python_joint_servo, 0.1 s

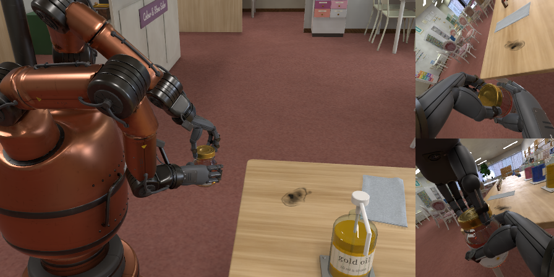R joints 11 69 1 122 -44 -68 52, 448 17 72, 13 93 -34, 99 -14 0, 64, tips 13 1 105, 17 81 106, 2 73 106, -12 76 103. L joints -74 72 -54 112 3 21 80, 447 5 127, -2 -3 -100, -71 -70 3, 50, tips 14 -10 105, 18 -72 105, 3 -73 105, -10 -67 102. Torso joints 206. Camera 635 -971 664, -16 88 -45, 99 16 -3
right.servo_j([0.193, 1.203, 0.014, 2.126, -0.769, -1.191, 0.914])
right.gripper.move(0.064)
right.move_thumb(0.013, 0.001, 0.105)
right.move_index(0.017, 0.081, 0.106)
right.move_middle(0.002, 0.073, 0.106)
right.move_ring(-0.012, 0.076, 0.103)
left.servo_j([-1.286, 1.252, -0.950, 1.953, 0.056, 0.371, 1.404])
left.gripper.move(0.050)
left.move_thumb(0.014, -0.010, 0.105)
left.move_index(0.018, -0.072, 0.105)
left.move_middle(0.003, -0.073, 0.105)
left.move_ring(-0.010, -0.067, 0.102)
torso.move(0.206)

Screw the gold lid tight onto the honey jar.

right.servo_j([0.192, 1.195, 0.012, 2.130, -0.770, -1.185, 0.917])
right.gripper.move(0.049)
right.move_thumb(0.016, 0.036, 0.103)
right.move_index(0.018, 0.066, 0.109)
right.move_middle(0.004, 0.058, 0.104)
right.move_ring(-0.010, 0.067, 0.102)
left.servo_j([-1.234, 1.138, -0.898, 2.106, -0.113, 0.030, 1.165])
left.gripper.move(0.036)
left.move_thumb(0.016, -0.053, 0.089)
left.move_index(0.017, -0.046, 0.101)
left.move_middle(0.004, -0.057, 0.102)
left.move_ring(-0.009, -0.062, 0.101)
